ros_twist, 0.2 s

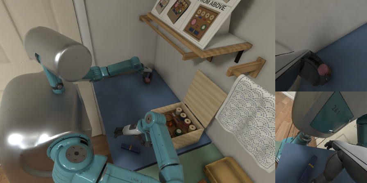R 334 -93 79, 0 0 -100, -71 70 0, 96, tips 15 -33 110, 21 126 110, 4 126 112. L 682 373 26, 4 1 -100, -96 -29 -4, 37, tips 15 -22 124, 21 -74 125, 4 -75 125. Base. Camera 164 -501 807, 33 67 -67, 90 -43 2

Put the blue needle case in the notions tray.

right_twist: {linear: {x: -0.008, y: -0.002, z: -0.063}, angular: {x: -0.02, y: 0.01, z: 0.02}}
right_gripper: {position: 0.096}
right_thumb: {thumb_x: -0.001, thumb_y: 0.008, thumb_z: 0.008}
right_index: {index_x: 0.000, index_y: -0.015, index_z: 0.013}
right_middle: {middle_x: 0.000, middle_y: -0.014, middle_z: 0.012}
left_twist: {linear: {x: 0.000, y: 0.000, z: 0.000}, angular: {x: 0.00, y: 0.00, z: 0.00}}
left_gripper: {position: 0.022}
left_thumb: {thumb_x: 0.000, thumb_y: 0.000, thumb_z: 0.000}
left_index: {index_x: 0.000, index_y: 0.000, index_z: 0.000}
left_middle: {middle_x: 0.000, middle_y: 0.000, middle_z: 0.000}
cmd_vel: {linear: {x: 0.000, y: 0.000}, angular: {z: 0.00}}
